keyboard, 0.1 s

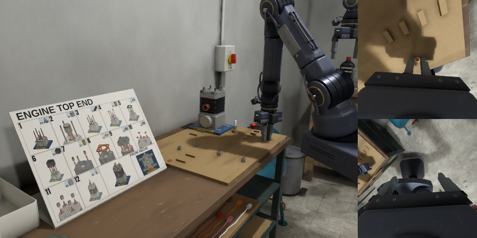R 726 88 1335, 0 100 0, 96 0 29, 110. L 373 424 1205, 0 100 0, 92 0 39, 16. Base. Camera 1298, 0 27 96, 100 0 0

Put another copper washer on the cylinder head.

L> a3 r13 w2 x3
